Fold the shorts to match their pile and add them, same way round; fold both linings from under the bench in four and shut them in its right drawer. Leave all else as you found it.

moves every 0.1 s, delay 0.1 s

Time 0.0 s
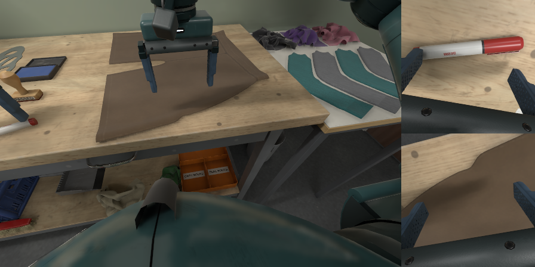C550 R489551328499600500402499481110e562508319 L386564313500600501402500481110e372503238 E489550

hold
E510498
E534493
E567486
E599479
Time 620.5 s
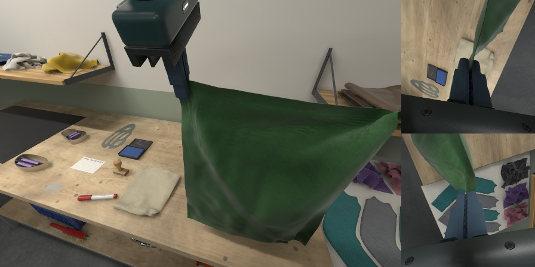C534 R564524294510593536524462589002e621505250 L491523314510593537476538411002e414495289 E500534

hold
hold
hold
hold
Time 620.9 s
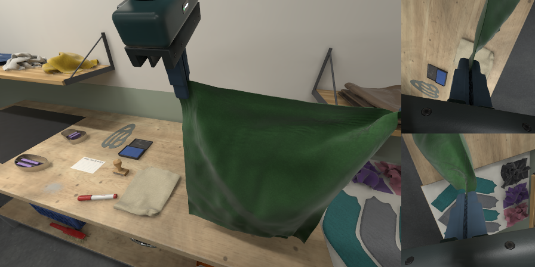C534 R564524295510593536524462589002e621505250 L491523314510593537476538411002e415495289 E500534

hold
hold
hold
hold
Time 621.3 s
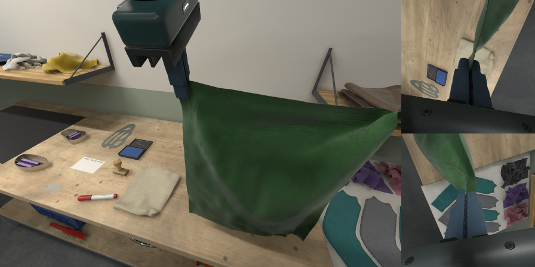C534 R564524295510593536524462589002e621505250 L491523314510593537476538411002e414495289 E500534

hold
hold
hold
hold
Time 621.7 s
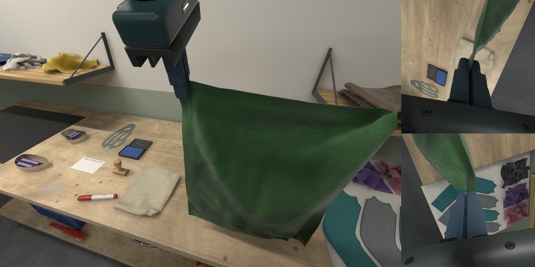C534 R564524295510593536524462589002e621505250 L491523314510593537476538410002e414495289 E500534

hold
R498500502 L499500500 B499500498
R497500504500499500500 L496500501 B498499496
R495500506500498500500 L494500502500499500500 B497499493
R493500508500498500500 L492500504500498500500 B496499490
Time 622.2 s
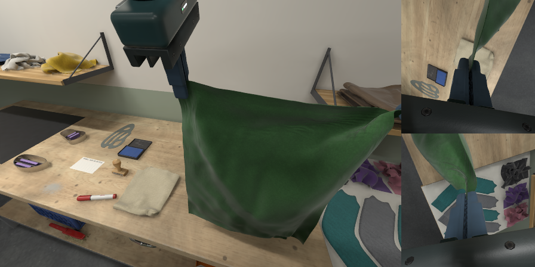C534 R563524296509593536523463590002e621504250 L490523314510593537476538410002e414495289 E500534

R491500511500497500500 L490500505500497500500 B495498487
R489500513500497501500e494492505 L487500505500497500500 B494497485
R488500514500497501500 L486499505500497500500 B493497483
R487500515501496500500 L485499505500496500500 B492498481
